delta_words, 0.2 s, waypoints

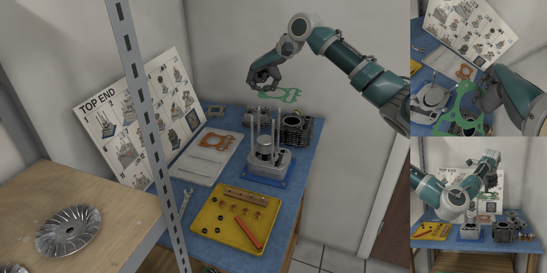R 135 407 811, -2 100 1, -88 -2 47, 1, tips 18 34 107, 19 56 108, 6 44 66, -10 41 59, -21 40 54. Base. Camera 1443, -6 57 82, 99 10 0

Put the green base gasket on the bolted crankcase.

R left 8 down 3 near 14 tipaway 0 close 1t500503499i500497499m500500500r500500500l501499501
